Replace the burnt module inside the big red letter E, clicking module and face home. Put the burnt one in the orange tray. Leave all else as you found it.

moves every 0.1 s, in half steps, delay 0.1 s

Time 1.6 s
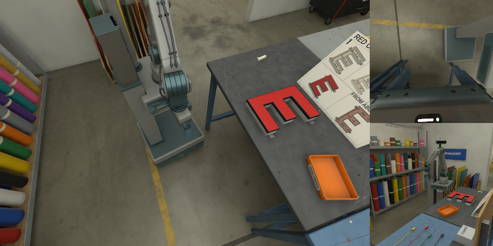C559 R483653342500600500454500589110e466551418

hold
B500500498
B499500493
B498500484
B496500475
R498500500 B495500466
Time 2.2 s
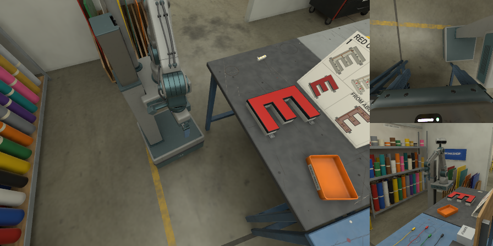C559 R481653341500600500455500589110e465551417

B494500459
B493500452
B492500446
B491501439
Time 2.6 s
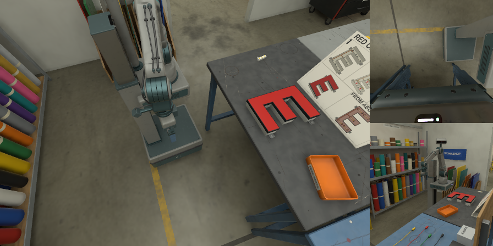C559 R469653337500600500465500594110e461551414

R498500500 B490501433
B489501427
B488501423
B488501418
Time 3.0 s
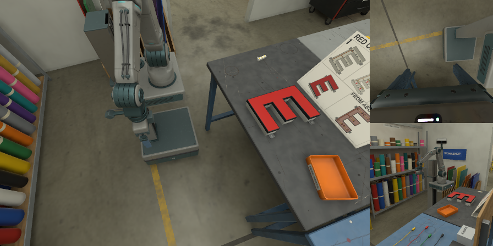C559 R446653333500600500482500598110e453551410

B487501415
B487501412
B487501410
B487501408
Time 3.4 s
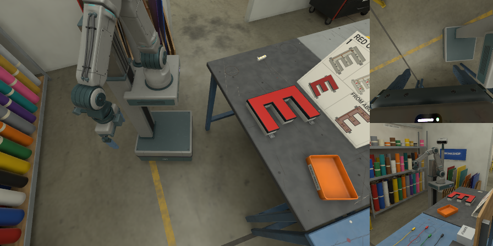C559 R418653333500600500505500600110e441551407

B486501407
B486501407
B486501408
B487501411
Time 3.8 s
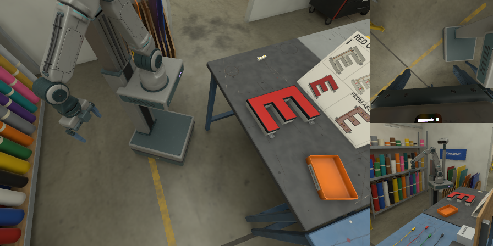C559 R387653341500600500530500595110e429551407

B487501413
B488501416
B488501420
B489501425
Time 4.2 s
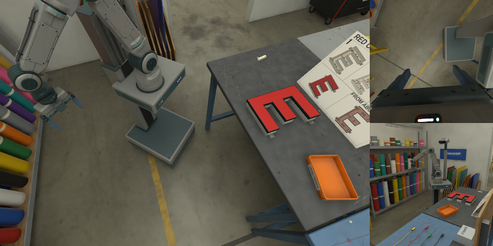C559 R361653356500600500552500585110e417551409

B489501431
B490501436
B491501443
B493501449
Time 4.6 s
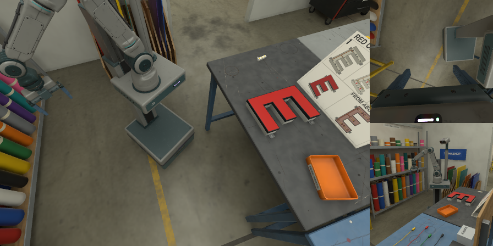C559 R340653375500600500569500572110e406551415

B494501457
B495501464
R500500498 B496501473
B497501480
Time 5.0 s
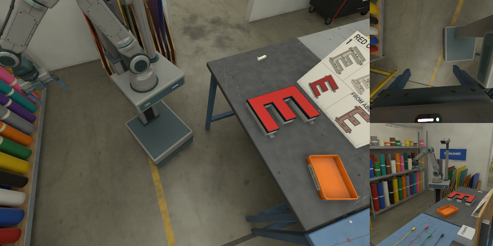C559 R332653385500600500577500564110e402551417

B498501489
R502500498 B501501495
B509501500
B521501500
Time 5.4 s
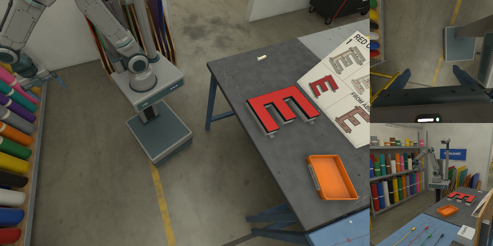C559 R330653389500600500579500561110e401551419

B534500499
B545500495
B555500495
B563500497
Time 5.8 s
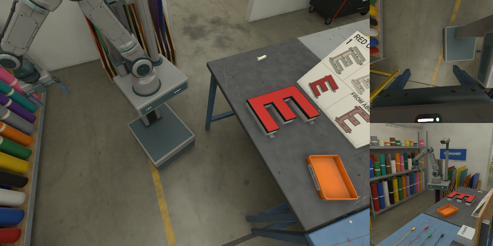C559 R337653379500600500579500561110e408551409

B568500496
B571500496
B571499497
B569499497
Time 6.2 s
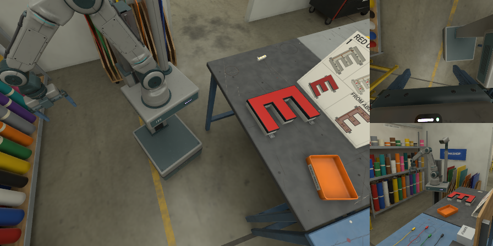C559 R353653358500600500579500561110e424551389

B564499497
B557499499
B547499500
B536500500
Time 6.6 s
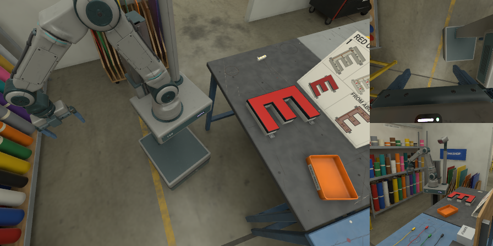C559 R369653338500600500579500561110e440551368

B524500501
B512500501
B503500505
B500500514
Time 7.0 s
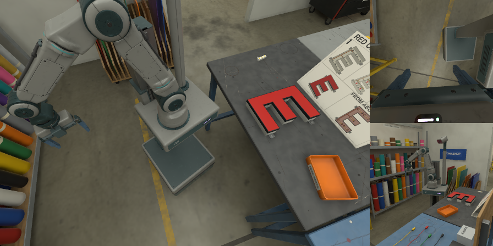C559 R376653329500600500580500561110e447551359

B501500527
B502500538
B503500548
R500500500 B504500556
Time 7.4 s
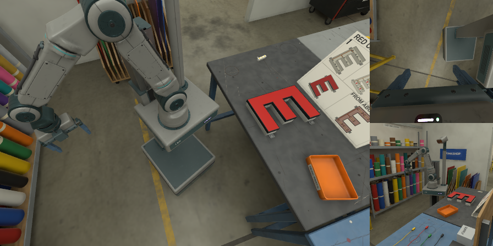C559 R379653324500600500576500565110e448551358

B505500564
R502500498 B505500570
B505500576
B506500582
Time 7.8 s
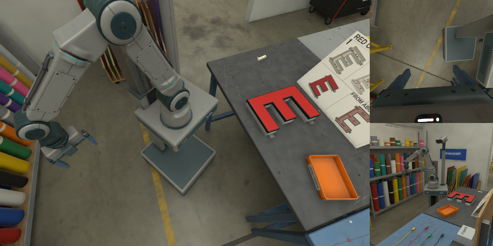C559 R391653310500600500564500577110e454551355

R500500498 B506500586
B507500588
B506500589
B506500588
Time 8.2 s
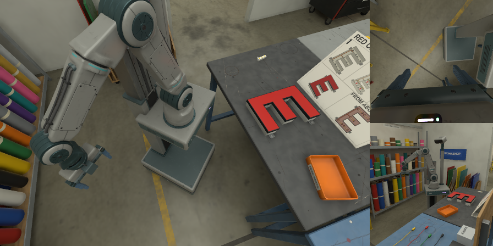C559 R412653293500600500545500590110e463551352

B506500587
B506500583
B506500578
B505500571
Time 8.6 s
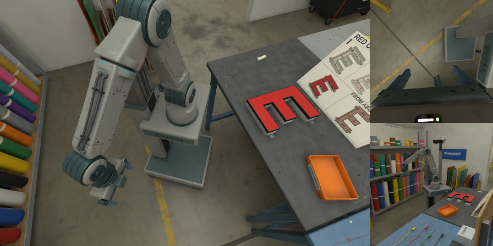C559 R437653282500600500522500598110e472551351

B505500564
B504500556
B503500547
B502500536
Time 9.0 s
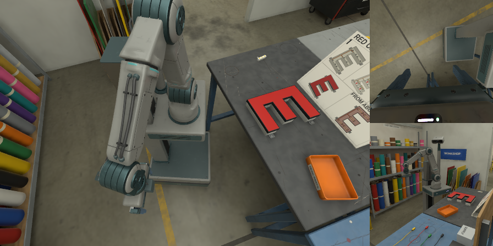C559 R457653278500600500504500600110e479551352

R498498502 B502500525
B502500514
R498500502
hold
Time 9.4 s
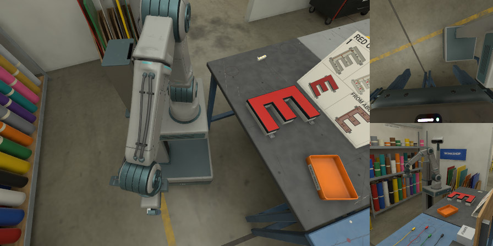C559 R466653277500600500496500600110e483551353

hold
hold
hold
R519500509500494500500 B500500500
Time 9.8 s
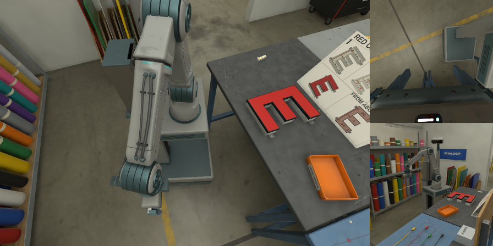C559 R466653277500600500496500600110e483551353

R539502519500486500500
R569502532500478500500
R588502542500472500496
R601502548500468500500
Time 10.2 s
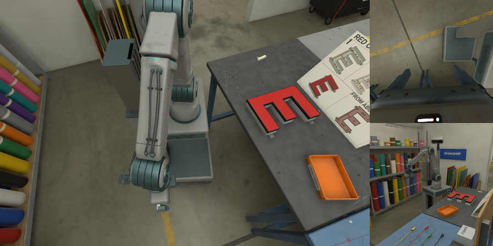C559 R473653281500600500488500599110e484550356

R603504549500466500500
R605504549500466500500
R605504551500466500497
R602504553500464498500
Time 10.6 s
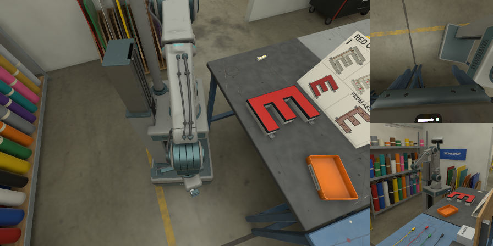C559 R494654290499600500465500594106e488548365

R600504554500464498500
R600506554502466498500
R602504556502466500496
R601506558500466500500
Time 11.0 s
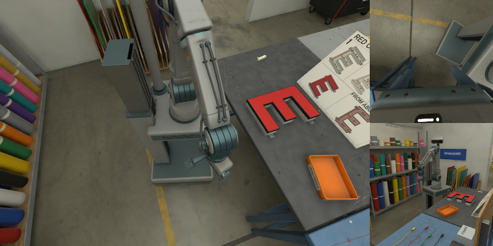C559 R514655301500600500444500583103e490547370

R599506560500464500500
R596506564500466498500
R594506563500466498497
R594506567500466498500
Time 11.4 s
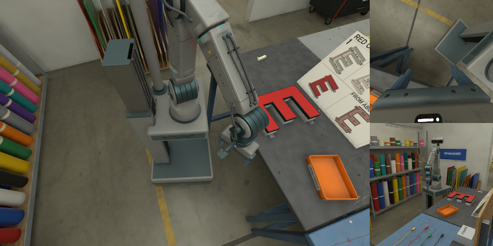C559 R534656312499600500425500567099e492547372

R593506569500466500500
R591506571502466500500
R589506570502466498496
R586508574500466498500
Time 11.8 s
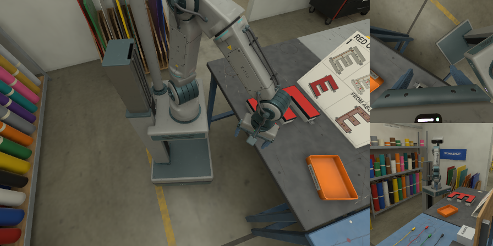C559 R553657326499600499412500547096e496548371

R584508578500468498500
R583508582500468500500e535510474
R579508583500468500497
R577510585500466498500
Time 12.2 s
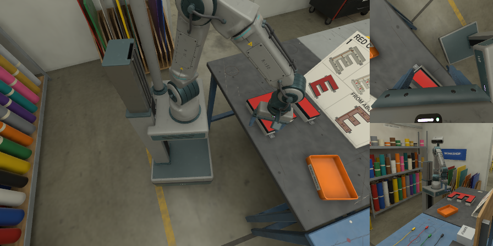C559 R570659342500600500403500526092e503549367

R576510588502466498500
R576510588502466500500
R574510586500468500496
R572510586500466498500
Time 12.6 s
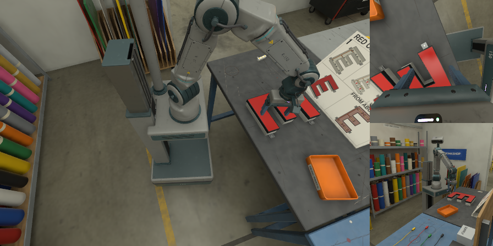C559 R586661359500600500400500503089e513553362

R571512583500466498500
R561518572500468500500
R549524557500474500500
R530526536500480498500
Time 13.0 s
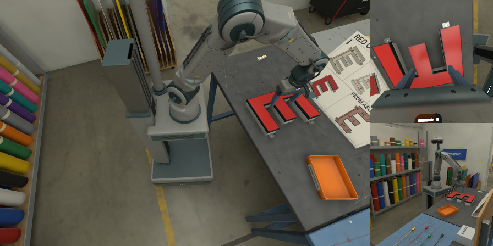C559 R600663375499600500402499480085e526558361

R515524519500484498500
R505514505
hold
hold
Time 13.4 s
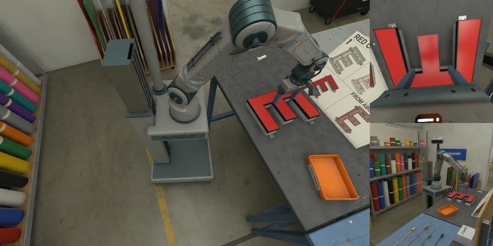C559 R604668380500600500405500468085e533561360

hold
R500500500
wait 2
R502516498500498500496
R505532497500498500495
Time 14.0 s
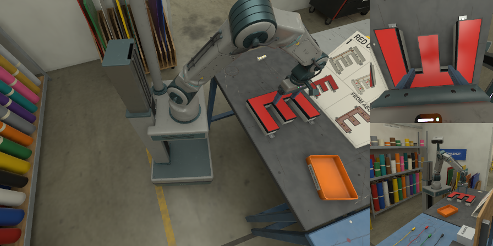C559 R604668380500600500405500469085e533561360

R505542497
R504538499
R502532500
R500524500
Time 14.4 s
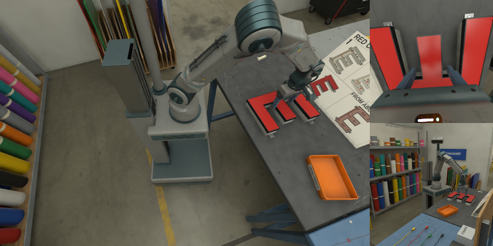C559 R605676380500600500405500468080e537564359

R500514500
hold
hold
R498500500500500500460
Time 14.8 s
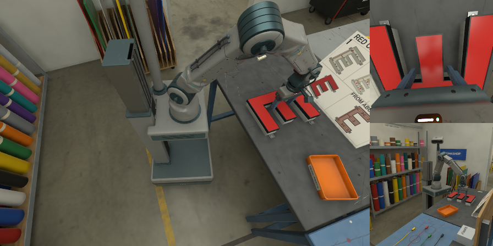C559 R605678380500600500405500468080e538565359

R498500500500500500460
R500500500500500500460
R502498500502500500490
R502498500502500500490
R502498500500500500490
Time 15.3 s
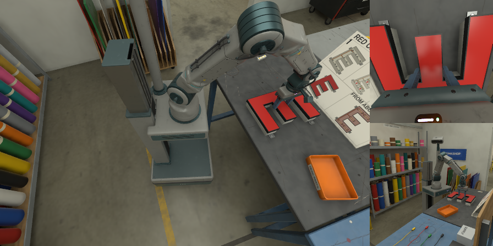C559 R605678380500600500405500468057e538565359

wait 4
R502488500
R502476500
R499462504
R496462513
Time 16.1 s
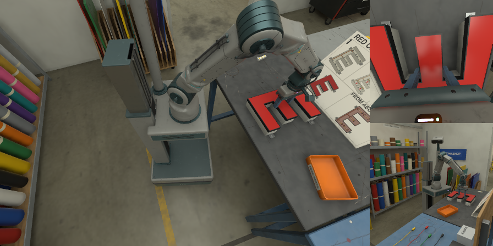C559 R605675380500600500405500468057e537565359

R481464539
R467466571
R455476594
R451488603
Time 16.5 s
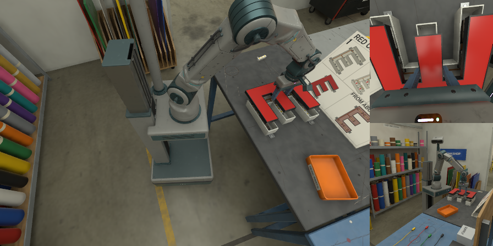C559 R600669389500600500405500468057e533561363

R451498605
R451500607
R451500607
R451500605
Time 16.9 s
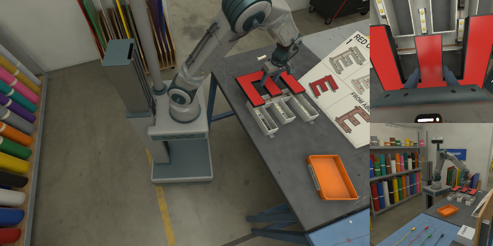C559 R591668411500600499405500468057e530558372

R454508602
R457520592
R468542567
R481558539
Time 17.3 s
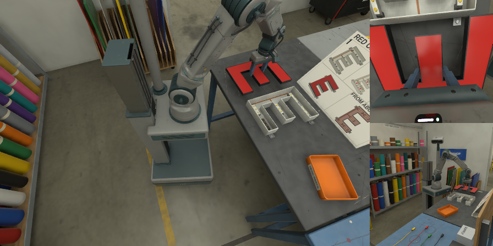C559 R582671430500600499405500468057e531558381

R493564515
R499556504
R500542500
R500528498
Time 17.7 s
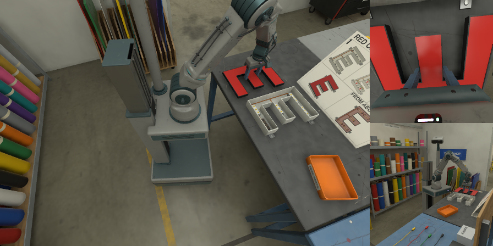C559 R581683434500600500405500468057e539563385

R500514498
hold
hold
R498502500500500500521
Re505502495
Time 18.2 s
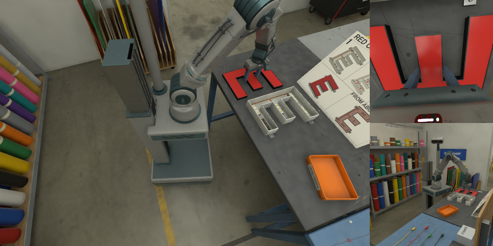C559 R581686434500600500405500468057e541564386

hold
hold
hold
hold
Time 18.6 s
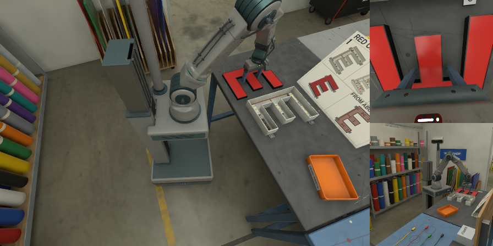C559 R580686433500600500405500468078e542565385

R502474500
R501448494500500500487
R503422474
R501418445500500500490
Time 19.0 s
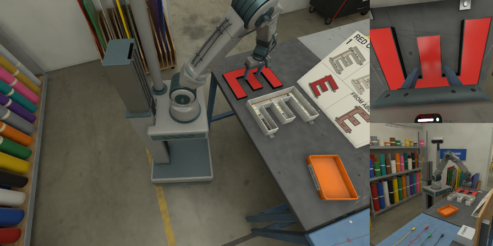C559 R580679433500600500405500468065e539562384

R505436414
R505464393500500500493
R507488381
R505496379500500500492
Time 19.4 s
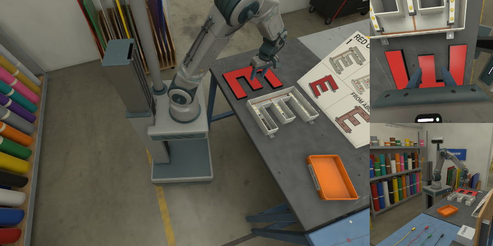C559 R581668415500600500405500468049e526555376

R505500377
R505500377500500502492
R507500377
R507500379500500500492
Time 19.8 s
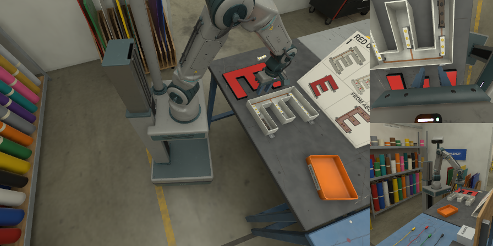C559 R582668391500600500405500468033e519553369

R505502379
R504504383498500500495
R506512397
R506520418
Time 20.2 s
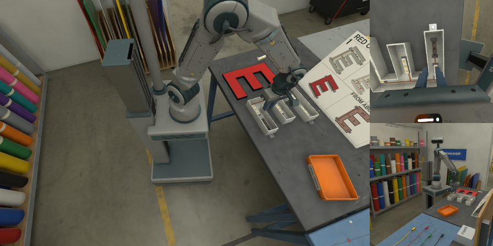C559 R583669367500600500405500468020e516553363

R503524448
R503524472
R499516492
R500506498
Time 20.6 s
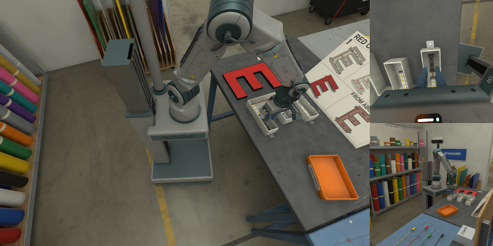C559 R584673357500600500405500468020e518555357

hold
hold
R500500500
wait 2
R500516500
R500534500
